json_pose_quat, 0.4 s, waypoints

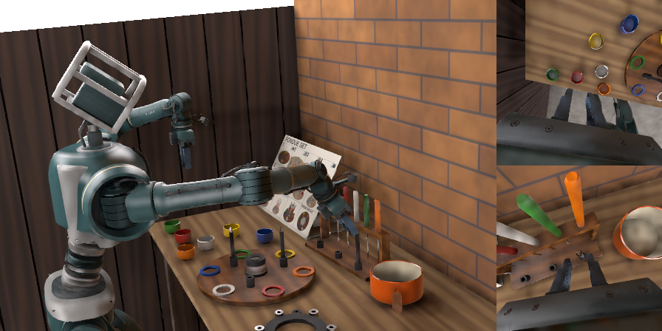R 680 -165 142, 50 -3 -87, -5 -100 1, 29. L 341 334 275, 0 0 -100, 0 -100 0, 26. Base. Camera -104 -1618 803, 31 91 -27, 94 -34 -8
{"right": {"position": [0.680, -0.165, 0.142], "rotation": [0.011, 0.966, -0.022, 0.258], "gripper": 0.029}, "left": {"position": [0.341, 0.334, 0.275], "rotation": [0.001, 1.000, 0.002, -0.002], "gripper": 0.026}, "base": [0.000, 0.000, 0.000]}

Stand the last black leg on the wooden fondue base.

{"right": {"position": [0.698, -0.166, 0.109], "rotation": [0.013, 0.966, -0.025, 0.258]}}
